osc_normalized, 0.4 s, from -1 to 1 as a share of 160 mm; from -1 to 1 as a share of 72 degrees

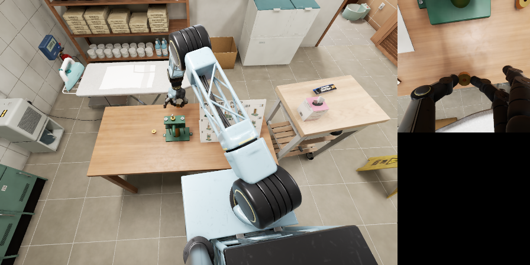R 806 227 905, 0 4 -100, 27 96 4, 24, tips 0 -23 175, 30 94 176, 0 24 177, -30 94 176. Base. Camera 6 194 1879, 49 -7 -87, -15 -99 0

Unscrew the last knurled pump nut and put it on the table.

[0.055, 0.009, -0.379, 0.000, 0.000, 0.000, 0.88, 0.000, 0.000, 0.000, 0.000, 0.000, 0.000, 0.000, 0.000, 0.000, 0.000, 0.000, 0.000, 0.000, 0.000, 0.000]
